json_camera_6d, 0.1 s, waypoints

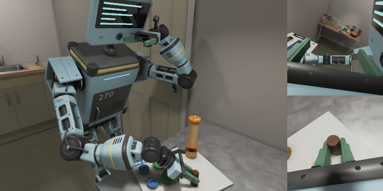R 197 314 672, 81 56 16, -6 36 -93, 25. L -34 -247 788, -59 42 -69, -81 -32 50, 110. Base. Camera 580, -1 -94 -35
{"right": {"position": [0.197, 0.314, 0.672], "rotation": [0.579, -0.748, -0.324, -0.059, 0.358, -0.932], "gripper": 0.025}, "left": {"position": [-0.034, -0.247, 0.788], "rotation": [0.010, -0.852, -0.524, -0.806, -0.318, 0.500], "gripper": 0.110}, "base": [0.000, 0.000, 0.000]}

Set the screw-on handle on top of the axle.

{"right": {"position": [0.197, 0.308, 0.669], "rotation": [0.589, -0.743, -0.319, -0.058, 0.354, -0.933], "gripper": 0.020}, "left": {"position": [-0.034, -0.247, 0.788], "rotation": [0.010, -0.852, -0.524, -0.806, -0.318, 0.500], "gripper": 0.110}, "base": [0.000, 0.000, 0.000]}
